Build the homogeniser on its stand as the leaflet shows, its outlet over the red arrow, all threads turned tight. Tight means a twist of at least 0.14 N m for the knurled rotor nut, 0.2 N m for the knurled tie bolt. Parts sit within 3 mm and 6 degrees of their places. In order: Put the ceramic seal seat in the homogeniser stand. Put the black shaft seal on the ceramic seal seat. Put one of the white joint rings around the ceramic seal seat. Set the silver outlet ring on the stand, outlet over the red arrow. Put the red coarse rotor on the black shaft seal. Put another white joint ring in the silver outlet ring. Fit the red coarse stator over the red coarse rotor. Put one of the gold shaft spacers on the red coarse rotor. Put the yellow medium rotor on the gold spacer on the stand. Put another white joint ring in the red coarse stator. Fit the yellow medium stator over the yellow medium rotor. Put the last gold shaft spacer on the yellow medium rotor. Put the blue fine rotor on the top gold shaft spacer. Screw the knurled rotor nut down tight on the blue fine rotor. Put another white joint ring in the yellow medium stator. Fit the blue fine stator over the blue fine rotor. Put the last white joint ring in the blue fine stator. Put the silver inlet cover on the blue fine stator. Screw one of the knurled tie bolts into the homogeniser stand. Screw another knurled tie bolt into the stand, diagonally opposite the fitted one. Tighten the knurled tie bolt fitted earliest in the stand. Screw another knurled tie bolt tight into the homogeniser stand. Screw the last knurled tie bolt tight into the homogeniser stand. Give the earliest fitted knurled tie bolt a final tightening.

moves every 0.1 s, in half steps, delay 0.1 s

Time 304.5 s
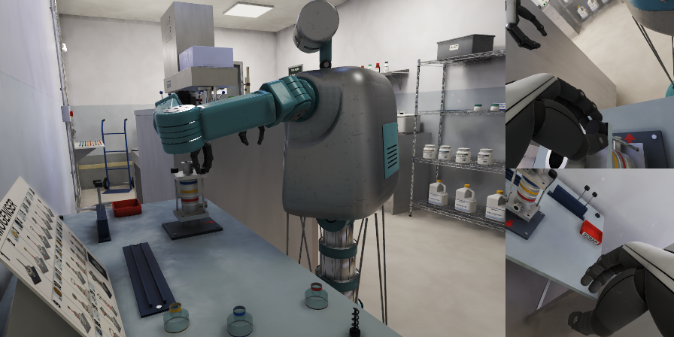C510 R499531599500600500402500481038t514520624i524573625m507573625e583490644 L457543515500600500431500428015t516468624i525438625m506437625e458509437

L501498502500596500500t500501500i499499500m501499500
L501500502498508501500t500501500i500498500m501498500
L502500499496422501500t499501500i500498500m500497500
L501500496499382502500t499501500i500497500m500497500
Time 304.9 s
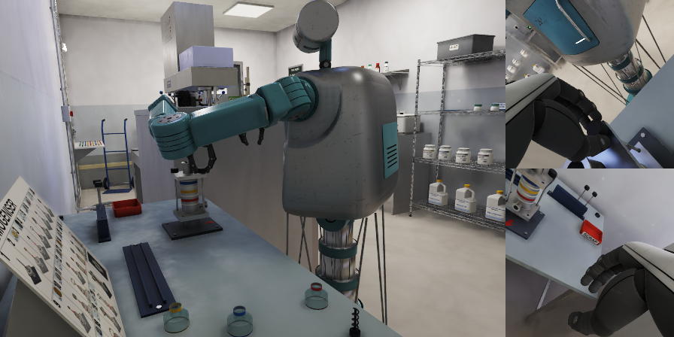C510 R499531599500600500402500481038t514520624i524573625m507573625e583490644 L457543516500600501407501464020t518471625i524436626m507436625e455511446

L501500498501378502500
L500500500500382500500
L500500500502388499500t499497500i499504500m500503500
L502500499502394501500t499494500i499506500m500505500
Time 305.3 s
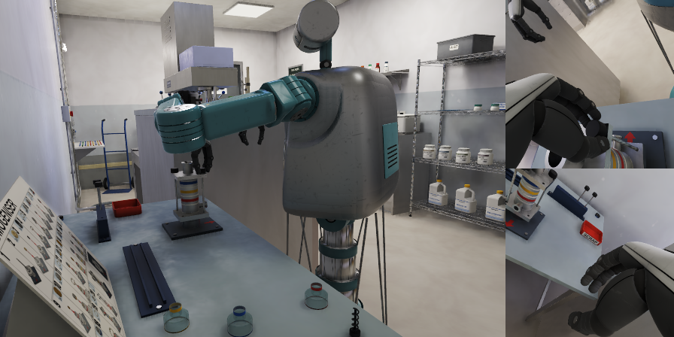C510 R499531599499600500402499481038t514520624i524573625m507573625e583490645 L457543516500600499474499403024t516472625i524433626m507433625e465503423

L502500499502398501500i500507500m500505500
L501498502502436501500t500496499i500503499m500502499
L498500501502510499500t502484495i499508497m499508496
L498500499500572500500t504474490i498511495m499512494
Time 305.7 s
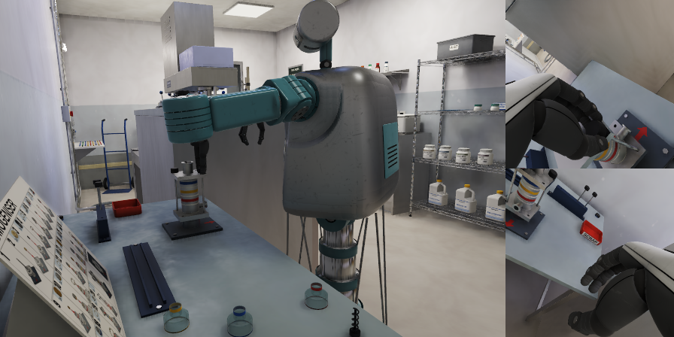C510 R499531599500600500402499482038t514520624i524573625m507573625e583490645 L458543516500600499528500404019t514470625i524437626m507436626e467501420

L498498501500598500500t503476491e480510524
L499498502500606500500t502475490i497514496m500513495
L499498502500614500500t502473489i497515495
L501498502501622498500
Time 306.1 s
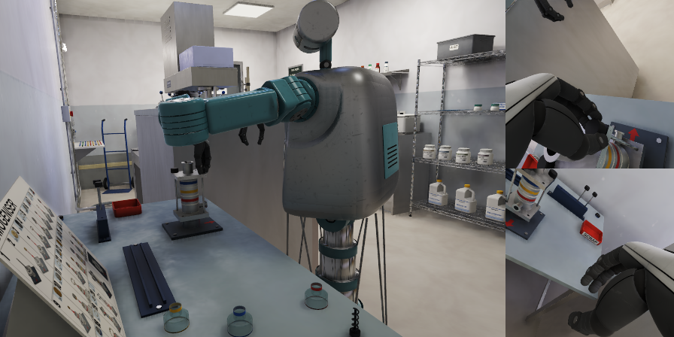C510 R499531599500600500402500481038t514520624i524573625m507573625e583490645 L457544515499600499460499408016t517468624i524437625m506437625e462505429

L501498502499624498500t500487496i499507498m499506498
L501498502500624500500t500501500i500499500m499500500
L501498502500564500500m500499500
L502498501498470501500t500501500i500498500m500498500
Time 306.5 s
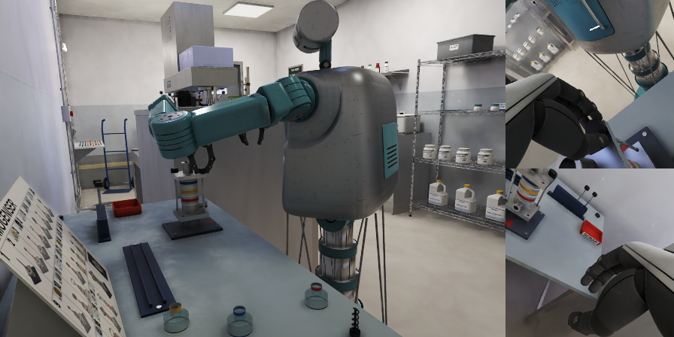C510 R499531599500600500402500481038t514520624i524573625m507573625e583490645 L457544516500600500408500462017t517469624i525437626m506437625e455511445

L501498498498400501500t499501500i500498500m500497500e532472410
L501498498500380500500i500498500
L502500499502408499500t500501499m500499499
L502500501502454499500
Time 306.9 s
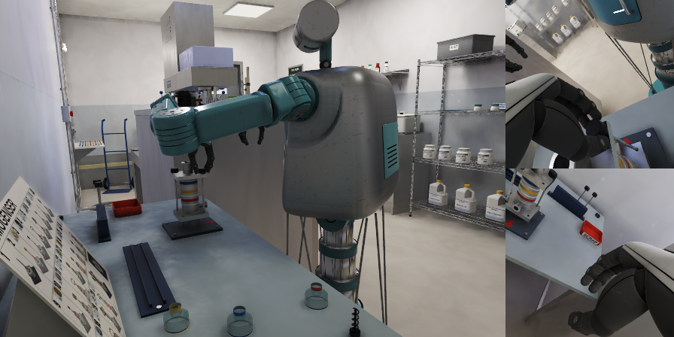C510 R499531598499600500402499481038t514520624i524573625m507573625e583490644 L457543515500600499436499423022t517471625i525434626m506434625e459507433

Lt500501500
hold
hold
L499500498500458500500
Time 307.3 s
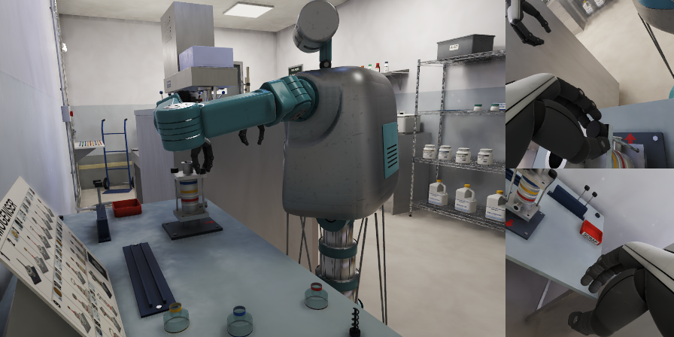C510 R499531599500600500402500481038t514520624i524573625m507573625e583490645 L458543516500600500453500412024t517473624i525433626m506434624e462505428

L499500498500414500500t498499500i499503500m501499501
L502500499500396500500t498495500i499507500m501503501
L502500501501398502500
L501498502502424501500t500495500i499501499m500505500
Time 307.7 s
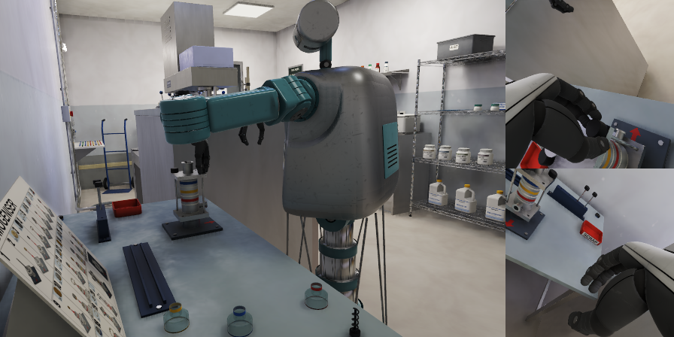C510 R500531599499600500402499481038t514520624i524573625m507573625e583490645 L458543515500600499508499400020t515471625i524436626m507434625e467500421

L498498501502494499500t501492498i499505498m499503498
L498500499499562498500t503481493i498510496m499508496
L498500501500596500500t503476491i498514496m499510495
L498500501502606499500t502475490i497515495m500511495
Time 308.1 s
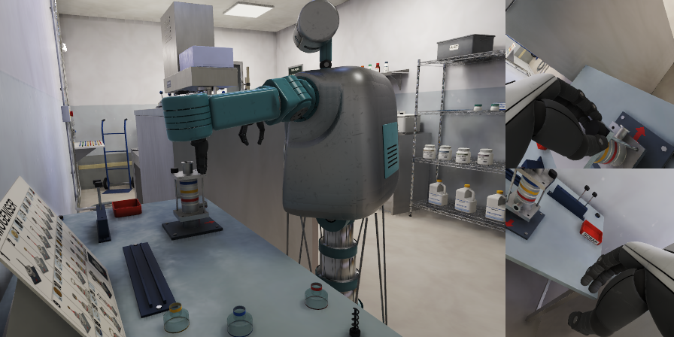C510 R499531599499600500402500481038t514520624i524573625m507573625e583490645 L458543515500600499501499400017t516468624i524437625m506436625e466501422

L499498502502612499500t502472488i497517494m500513494
L499498502500620500500m500513495
L499498502500624500500t501484495i498509497m500507497e450534604
L501498504499626498500t500499500i499501500m500501500
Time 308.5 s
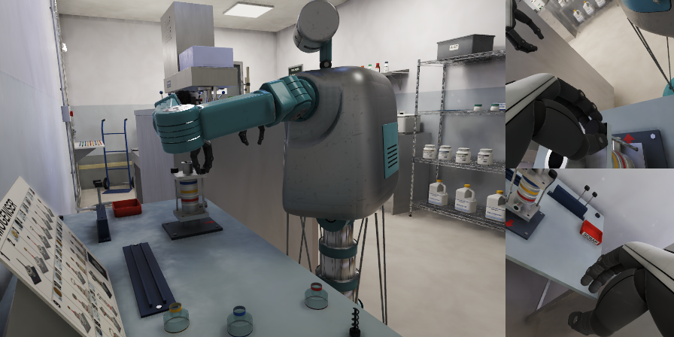C510 R499531599500600500402500481038t514520624i524573625m507573625e583490644 L457544515499600500428499430016t516468624i525438626m506436625e457509438

L501498502499582498500t500501500i500499500m499499500
L501498502500488500500t500501500i500498500m500498500
L502500499501412502500t499501500i500498500m500497500
L501498498500382500500
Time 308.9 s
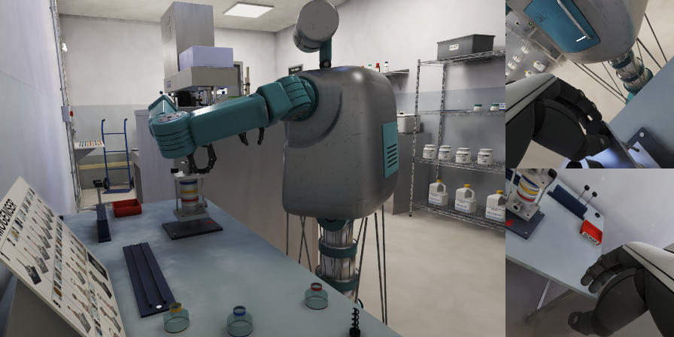C510 R499531599500600500402500481038t514520624i524573625m507573625e583490644 L457543516500600500408500460020t517470625i525435626m506435625e455510444

L502498499500378500500t500501500i500499500m500499500
L501498502502384499500m500501500
L502500501502390499500t499496500i499502500m500503501
L502500499502396499500t499494500m500504501
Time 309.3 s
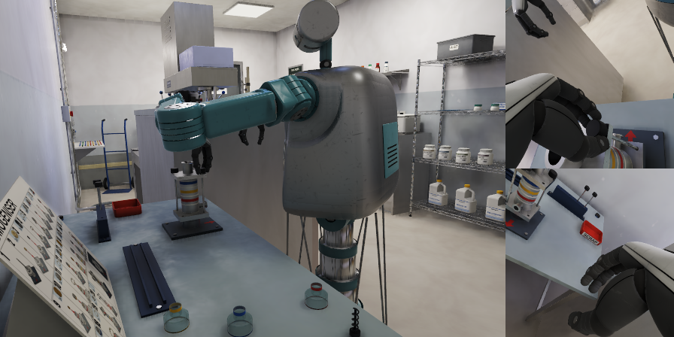C510 R499531599499600500402499481038t514520624i524573625m507573625e583490644 L457543516499600499469499405023t516472625i524434626m506433625e464504425

L502500501502400499500t499497499m500505500
L501498502502450501500t500498499i500503499m500502499
L501500502502526499500t503486496i499508498m500506497
L500500500499580498500t504476492i498512496m500510495
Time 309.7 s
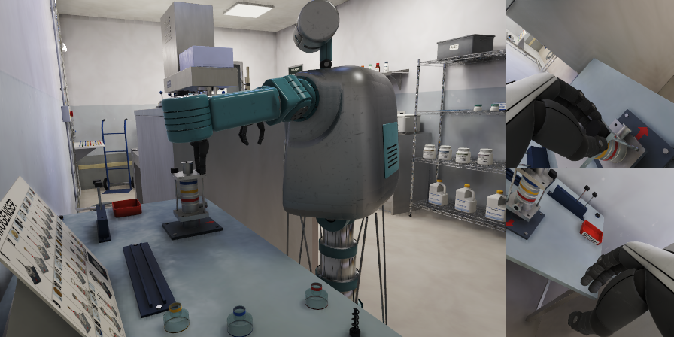C510 R499531599500600500402500482038t514520624i524573625m507573625e583490644 L458543516499600499529500404020t514471625i524436626m506436626e467500420

L500498500499602498500t503476492e477510527
L500498500502608499500t503473490i498514495m499512495
L501498502502614499500t503472489i498515495
L501498502500620500500t503476491i498513496m499511496
